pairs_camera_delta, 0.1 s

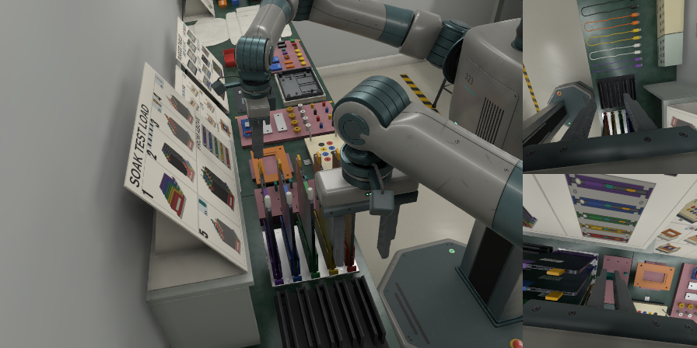R -9 -59 1060, 2 76 65, -14 -64 75, 15. L 156 123 658, 11 75 65, -98 17 -4, 60. Camera 893, -11 -75 -65

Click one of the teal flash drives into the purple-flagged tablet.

R: position x=-1 y=-15 z=-88 rotation rx=-0.1 ry=-0.1 rz=+0.0 grip=-15 | L: position x=+0 y=+0 z=+0
